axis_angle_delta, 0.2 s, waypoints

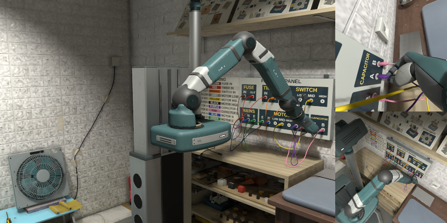R 263 656 158, -30 85 -42, 79 -2 -61, 0, tips 10 44 121, 18 50 124, 6 44 64. Base. Camera 900 -827 457, -75 65 -14, 66 76 -1

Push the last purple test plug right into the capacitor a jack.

position: -0.2 1.8 0.5; rotation: 0.78 -0.48 0.39 0.8; gripper: 0.0; thumb: 0.6 0.7 -0.2; index: 0.1 -1.1 -0.4; middle: 0.0 0.0 -0.1
base: 0.0 0.0 0.1
